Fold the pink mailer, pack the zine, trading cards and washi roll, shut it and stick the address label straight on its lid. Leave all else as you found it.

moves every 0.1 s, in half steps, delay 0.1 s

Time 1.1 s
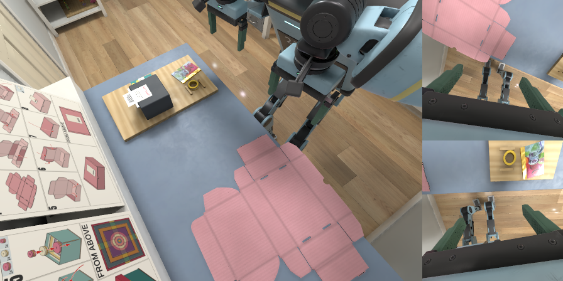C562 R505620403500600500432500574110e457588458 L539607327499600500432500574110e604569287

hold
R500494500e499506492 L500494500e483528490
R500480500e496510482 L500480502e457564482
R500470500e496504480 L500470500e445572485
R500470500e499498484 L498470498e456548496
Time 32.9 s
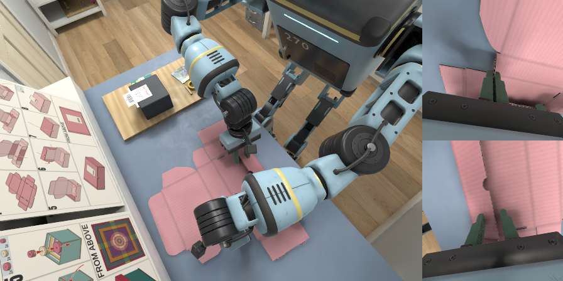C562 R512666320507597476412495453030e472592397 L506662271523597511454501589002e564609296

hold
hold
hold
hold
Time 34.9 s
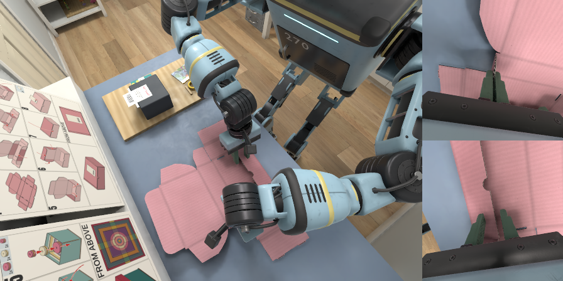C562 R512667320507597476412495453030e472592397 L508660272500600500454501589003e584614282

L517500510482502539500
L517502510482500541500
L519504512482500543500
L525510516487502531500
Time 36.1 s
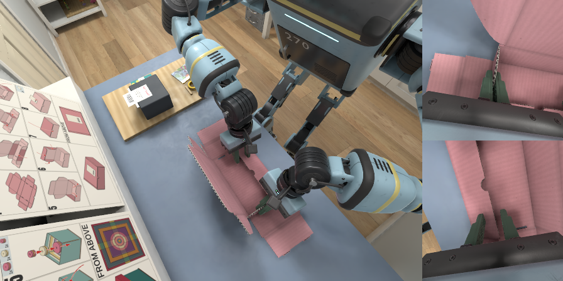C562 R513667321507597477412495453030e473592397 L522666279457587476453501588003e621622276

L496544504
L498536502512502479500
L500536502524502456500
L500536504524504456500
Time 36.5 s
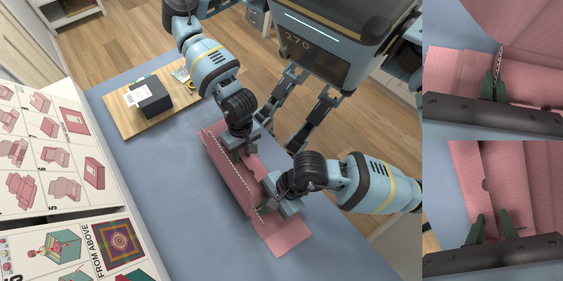C562 R513667320507597476412495453030e473592397 L523670280461589479453500588003e620623276

L500534504
hold
hold
R502494502 L500532504503502494490
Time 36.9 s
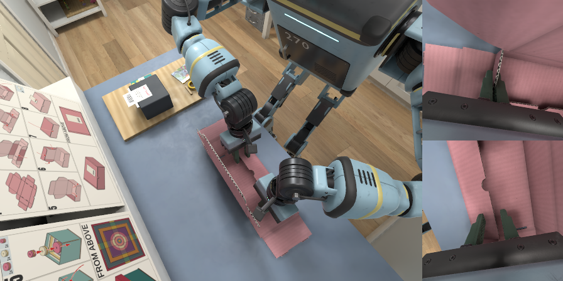C562 R513667320507597476412495453030e473592397 L523670280476596488454500589003e612622276

R507468509
R515442513
R518426518498502502519
R514438539497502512500e500438518
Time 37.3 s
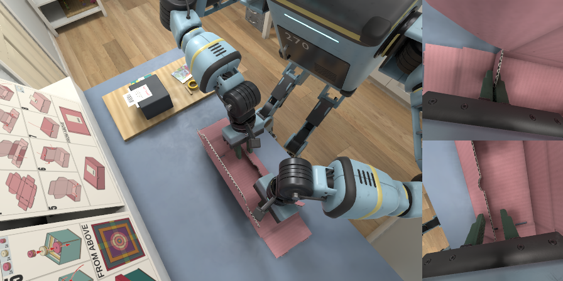C562 R515660322507597476412495453030e472588399 L523670280477596488454500589003e612622276

R506462563496504522500e500430526
R501486580498506526500
R502500585498506526500
R501506554
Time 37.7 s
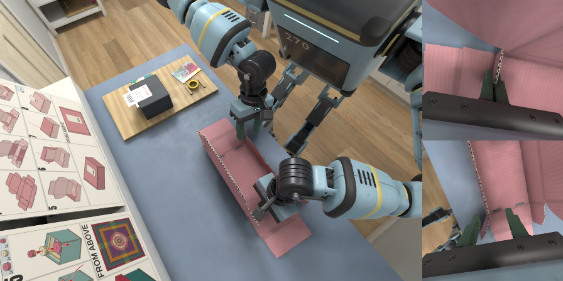C562 R517651335493596473412481456050e472575404 L523670280477596488454500589003e612622276

R499504516500500504500
hold
hold
hold
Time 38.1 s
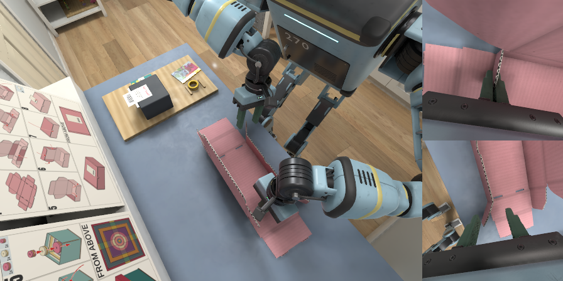C562 R518651343486595472413474458050e472572405 L523670280477596488454500589003e612622276

hold
hold
R496504496
hold
hold
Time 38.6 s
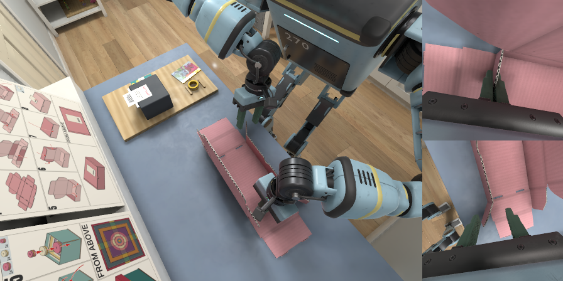C562 R517651342486595472413475457050e472572405 L523670280477596488454500589003e612622276

hold
R502534498
R504568498500502500500
R502576498e504542474
R498568500500500500485e504536480
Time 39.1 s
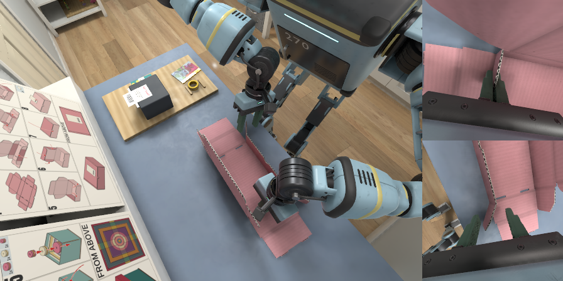C562 R518659342485595473413474458050e472577403 L523670280477596488454500589003e612622276

R489544509
R482520516500500500475
R478506516
R477504510
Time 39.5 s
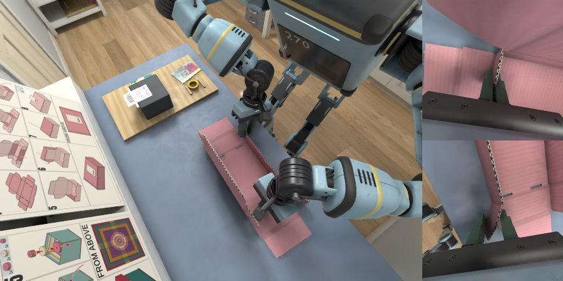C562 R516668344485595473413474458021e471582402 L523670280477596488454500589003e612621276

R472504497
R467504489502500500506
R467502483
R468500479500500498521
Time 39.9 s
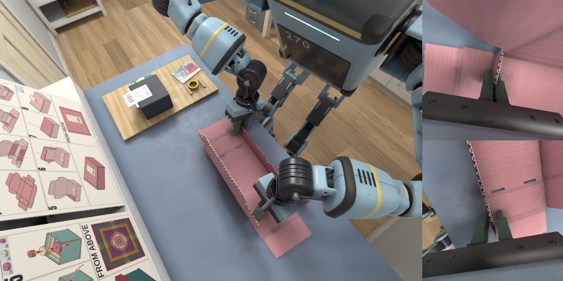C562 R511669345485595473413474458019e468583405 L523670280477596488454500589003e612621276

R465500467505498490500
R464502456510496483500
R475504449512496479500
R491506449514496475480
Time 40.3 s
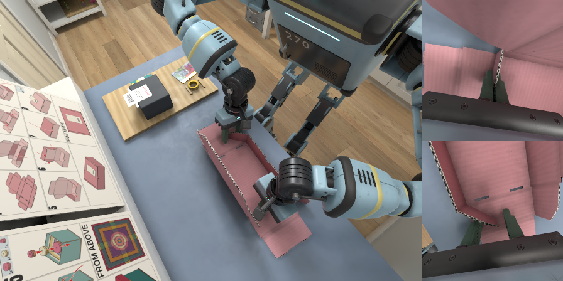C562 R504669338492597476412482456040e467585407 L523670280477596488454500589003e612621276

R512506453515494473500
R532506463515494473460
R549504474512496475500e519526468
R558502483510496479500
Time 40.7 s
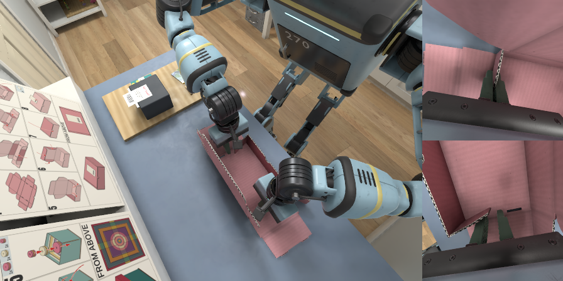C562 R506669329512598488413505451012e469592402 L523670280477596488454500589003e612621276

R557500489507498487500
R547500496505498490500
R526502498
R502502500500500500500
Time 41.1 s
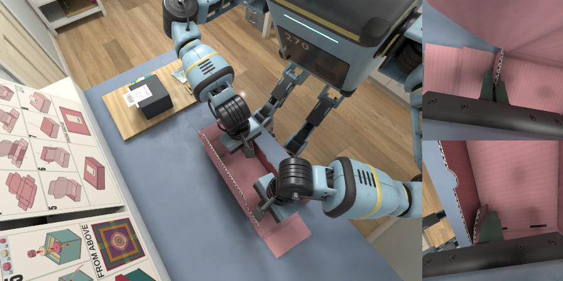C562 R517669327523597494415517450000e473596396 L523670280477596488454500589003e612622276

R465500505493504513500
R434498516483506529500
R436494540478508540500e480430538
R452490558476512540500
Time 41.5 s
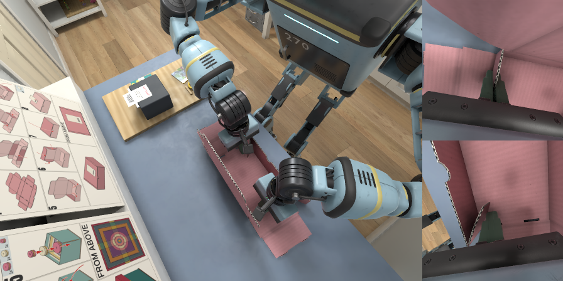C562 R514669328517598490413510451000e471592400 L523670280477596488454500589003e612622276

R455480550474528516500
R447476533471546487500
R439474527468554475500
R440474523471554471500e458514603
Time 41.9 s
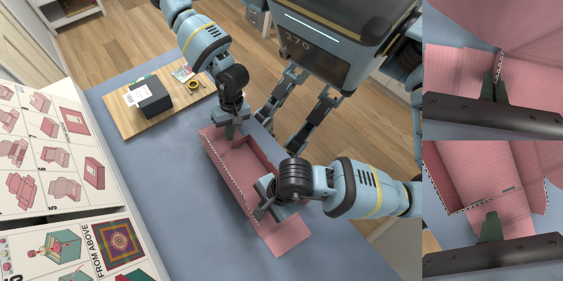C562 R503666338495595471407485467000e464582414 L523670280476596488454500589003e612622276

R437478510471554471500
R430486498470554473500
R429496483468554473500
R431504467468554473500
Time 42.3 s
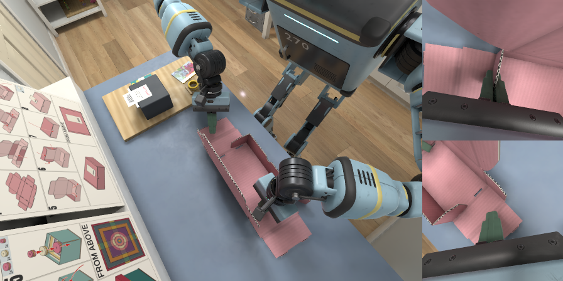C562 R488660342497585447401506515000e456588435 L523670280477596488454500589003e612622276

R446512453468554473500e495562514
R465518445470550475500
R497524442481534484500
R527526448491516493500
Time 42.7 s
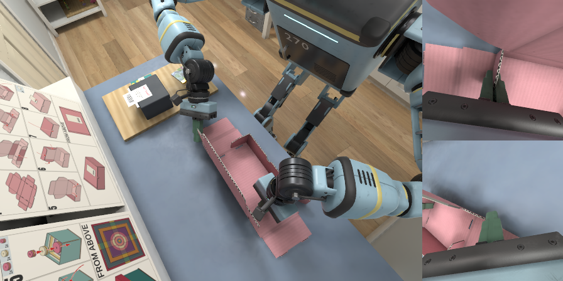C562 R477661335490573433415528544000e454602439 L523670280477596488454500589003e612622276

R544514484496504498500
R550506521500502498500e502512498
R556508521503504488500e502510496
R562504506504508478500e506512482
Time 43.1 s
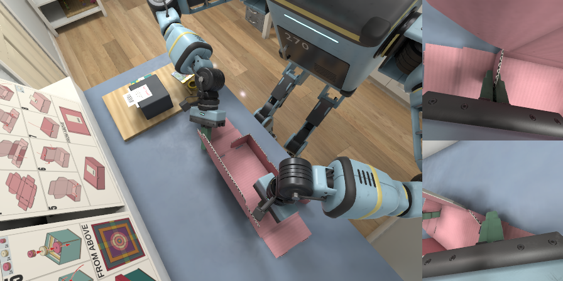C562 R484664330486570430423536552000e456609434 L523670280477596488454500589003e612622276

R553504489506512474500e509512469
R542502478508514479500e512506455
R531502467515522491500e521498428
R522502456522528504500e533488403
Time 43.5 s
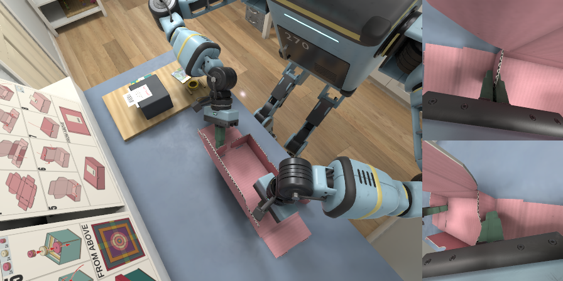C562 R496665329491574433434546560000e457611427 L523670280477596488454500589003e612622276

R513500451521528510500e541486401
R502502454519526516500e545484410
R492502459518520522500
R485502464516512524500
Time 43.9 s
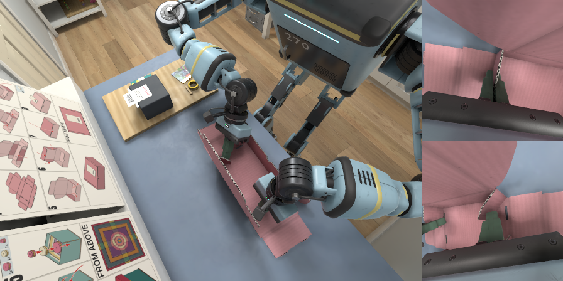C562 R499665321477581447445534576000e466608407 L523670280477596488454500589003e612622276

R488500479511506515500
R497494494
R508462505
R514432517e489458511
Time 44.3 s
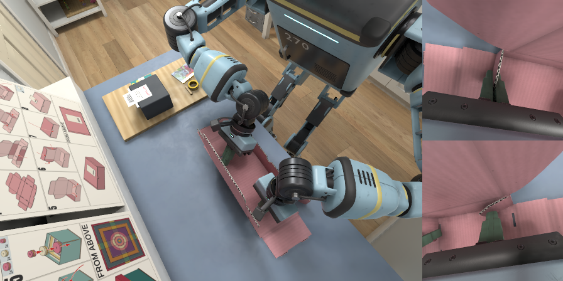C562 R498665315462582458448519584000e472606398 L523670280477596488454500589002e612622276

R508434543496500496500e475458532
R496454566495500491500e463474555
R482478581493500487500e450494582
R476496586491500485500e449508598
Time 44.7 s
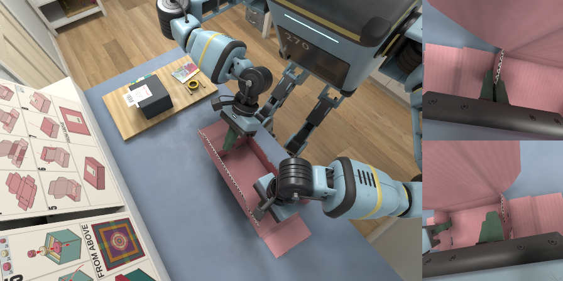C562 R500651324464582455449523583000e467598405 L523670280477596488454500589002e612622276

R474508590492500483500e454516608
R472516588492500483500e461520615
R468528583492500483500e471524620
R467538577492500483500
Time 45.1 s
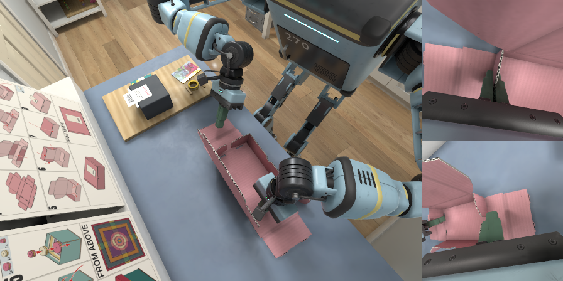C562 R494651344474582449452534581000e456601428 L523670280477596488454500589002e612622276

R465544575492500483500
R467542569491500485500
R478526544495500489500
hold
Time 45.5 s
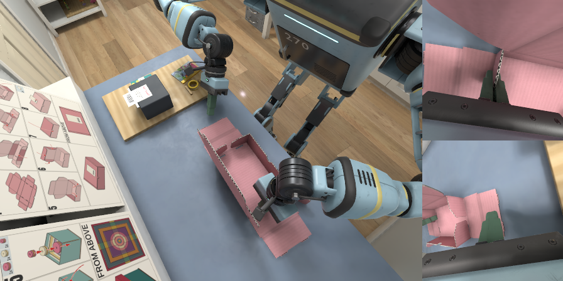C562 R487660361484581444457546578000e454608455 L523670280477596488454500589002e612622276

hold
hold
R483516488497504506500 L500532502508502497500
R468530479495508510500 L500530504512502499500
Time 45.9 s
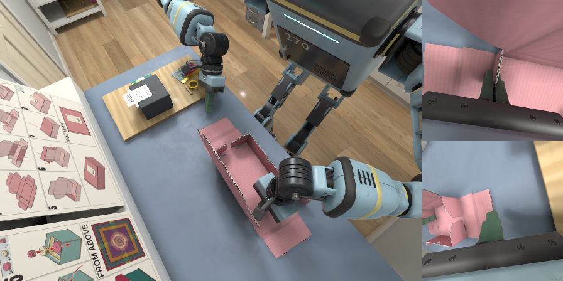C562 R487661363485581443458547577000e455608459 L523670280477596488454500589002e612622276

R462536476495508510500e501518486 L500530504514502501500
R466532475495506510500e501514484 L500530504514502501500
R484518472495504508500
R502508474
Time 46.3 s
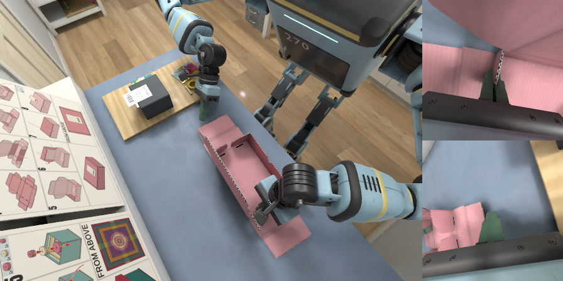C562 R480667358476577441458547578000e455612456 L523670280474596494454493589002e614622276

R508504479
R506498482
R505490484498500498500 L500530504501502494500
R508480481496500498500 L498530504497502492500
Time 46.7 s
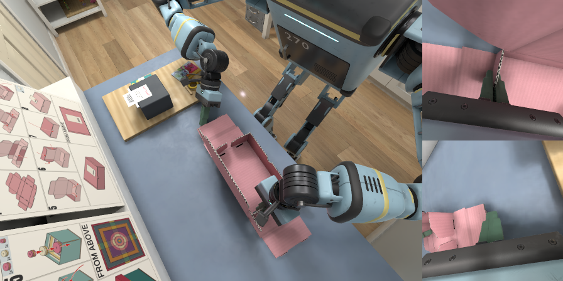C562 R480668354474577441459546578000e455614451 L523670280473596494454493589002e615622276

R511470473492500497500 L498532504495502491500
R515464469490500497520 L498532504497502492500
R515464469488502499500e498492480
R513470471488502501540 L500530502
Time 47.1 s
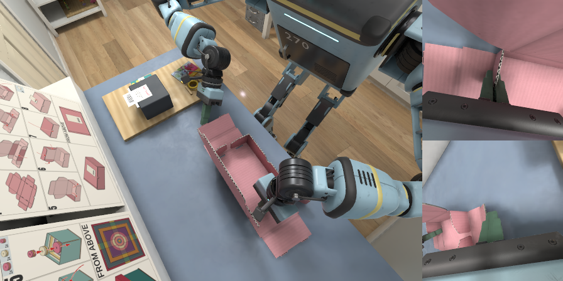C562 R482662351475574438460550577000e455613449 L523670280477596488454500589002e612622276

R515476467488502501500
R518482461490502501531
R520490460494504501500
R522494458496504504508e507506446
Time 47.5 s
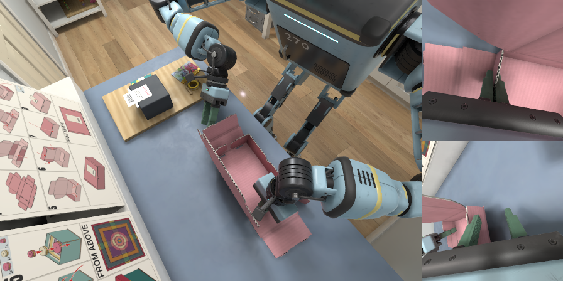C562 R485656345473569433461556573047e455613443 L523670280477596488454500589002e612622276

R525498452499504506500e510504435
R525498448501502506500e515500429
R525500448503504508500e519500425
R525504450505504511491e525498422
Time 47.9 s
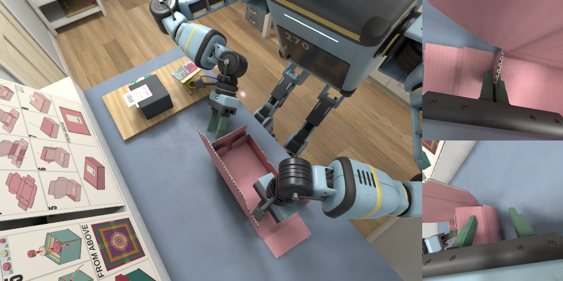C562 R490654336468566432461557573062e458614429 L523670280477596488454500589002e612622276

R522508454511504513500
R520510458515504515486
R515518465520502520500
R512524475526502522500
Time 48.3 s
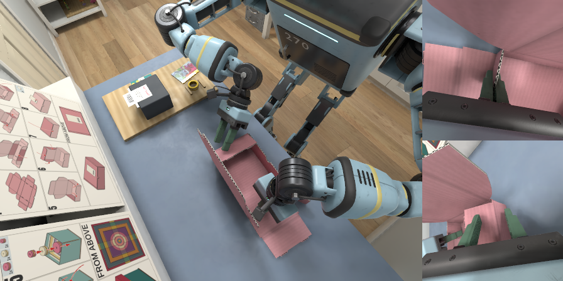C562 R496655326460567437459549577046e464613412 L523670280477596488454500589002e612622276

R505526486532502525500e538484437
R498526496534502527488e537480443
R496524502534500523500
R496526500531498517494
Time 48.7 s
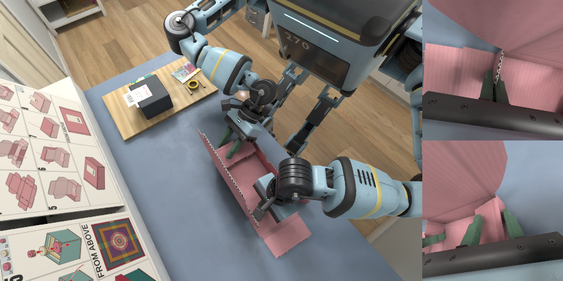C562 R498659323446569452455524586041e472610399 L523670280477596488454500589002e612622276

R496528500523500510500
R496530502514500503490
R494522503504498498492
R496516502496498496490
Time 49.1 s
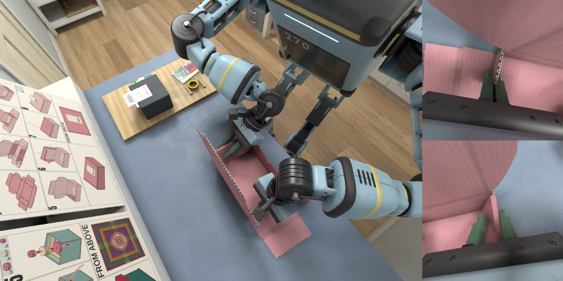C562 R497662324436570467454500589024e477609393 L523670280477596488454500589002e612622276

R496508502494500495500
R496504502493500493490
R496502500495498493492
R496498500498498496492
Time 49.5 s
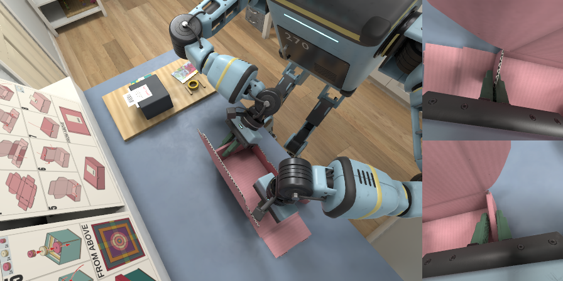C562 R497664325438570465454503589016e475611395 L523670280477596488454500589002e612622276

R498496498496500498493
R498494496494500497494
R498496496496500496494
R498496496498500498494
